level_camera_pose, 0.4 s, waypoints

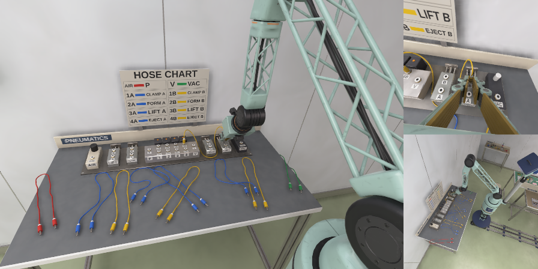R 155 641 930, -15 75 64, 97 -1 23, 12. Base. Camera 721, 3 56 83, 100 -5 0
R539660483485575564597499523012 B500500500

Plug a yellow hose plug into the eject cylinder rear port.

R539660482486576564598499522027
